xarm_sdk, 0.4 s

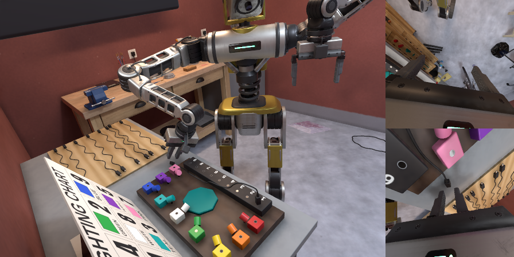R 371 -269 42, -10 -52 -85, 54 -74 39, 22. L 262 219 260, 0 0 -100, 0 100 0, 110. Base. Camera 1038 44 524, -84 -27 -47, -23 96 -15
right.set_servo_cartesian([371.1, -268.7, 41.9, 155.3, 21.0, 26.7])
right.set_gripper_position(173)
left.set_servo_cartesian([261.7, 218.6, 260.0, -180.0, 0.0, 180.0])
left.set_gripper_position(850)
base.move(0.0, 0.0, 0.0)

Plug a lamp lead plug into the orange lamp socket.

right.set_servo_cartesian([379.3, -270.0, 26.1, 153.1, 19.9, 26.0])
left.set_servo_cartesian([261.8, 218.6, 260.0, -180.0, 0.0, 180.0])
